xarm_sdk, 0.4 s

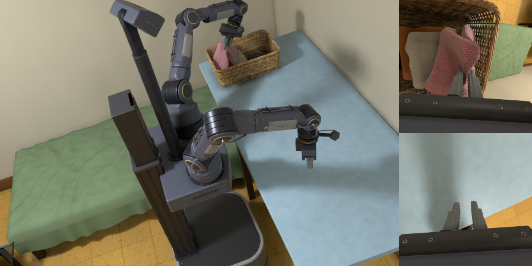R 419 -363 992, 0 0 -100, -43 -90 1, 20. L 390 554 969, -47 0 -88, -88 0 47, 8. Base. Camera 13 -1311 2201, 4 73 -68, 94 -26 -22
right.set_servo_cartesian([419.4, -362.6, 992.2, 179.7, 0.1, -25.4])
right.set_gripper_position(152)
left.set_servo_cartesian([389.5, 553.7, 969.3, 151.9, -0.2, -90.2])
left.set_gripper_position(64)
base.move(0.0, 0.0, 0.0)

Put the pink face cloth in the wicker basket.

right.set_servo_cartesian([419.3, -362.7, 992.2, 179.8, 0.1, -25.4])
left.set_servo_cartesian([426.1, 552.6, 947.2, 149.4, -0.3, -90.3])
left.set_gripper_position(54)
